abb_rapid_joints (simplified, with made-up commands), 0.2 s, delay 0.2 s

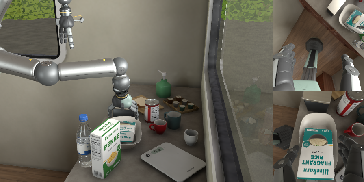R joints 77 52 -67 48 -85 11 105, 642 -444 1089, 19 41 -89, 93 -36 4, 109, tips 0 -64 145, 23 63 146, 0 63 147, -23 66 147. L joints 151 -10 -123 79 -54 67 -87, 477 -97 1387, 0 0 -100, 0 -100 0, 126, tips 0 76 145, 23 -74 147, 0 -74 147, -23 -74 147. Torso joints 889. Camera 173 -1619 1715, 39 84 -37, 91 -42 0
T_ROB_R: MoveAbsJ [77.3,52.4,-67.4,47.8,-84.8,11.4,104.9], v10, fine, tool0;
T_ROB_R: g_MoveTo 109.3;
T_ROB_R: Set_thumb [0.0,-64.2,145.3];
T_ROB_R: Set_index [23.0,63.3,146.4];
T_ROB_R: Set_middle [0.0,62.7,146.7];
T_ROB_R: Set_ring [-23.0,66.0,146.7];
T_ROB_L: MoveAbsJ [150.8,-10.5,-123.4,79.1,-54.1,66.7,-86.6], v10, fine, tool0;
T_ROB_L: g_MoveTo 126.1;
T_ROB_L: Set_thumb [0.0,75.7,144.9];
T_ROB_L: Set_index [23.0,-74.1,146.5];
T_ROB_L: Set_middle [0.0,-74.1,146.5];
T_ROB_L: Set_ring [-23.0,-74.1,146.5];
Set_torso [888.6];

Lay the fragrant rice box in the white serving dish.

T_ROB_R: MoveAbsJ [78.6,52.1,-69.8,48.9,-84.8,9.9,107.6], v50, fine, tool0;
T_ROB_R: g_MoveTo 123.6;
T_ROB_R: Set_thumb [0.0,-72.7,145.0];
T_ROB_R: Set_index [23.0,70.7,146.5];
T_ROB_R: Set_middle [0.0,71.2,146.6];
T_ROB_R: Set_ring [-23.0,70.9,146.8];
T_ROB_L: MoveAbsJ [150.8,-10.5,-123.5,79.0,-54.1,66.7,-86.7], v10, fine, tool0;
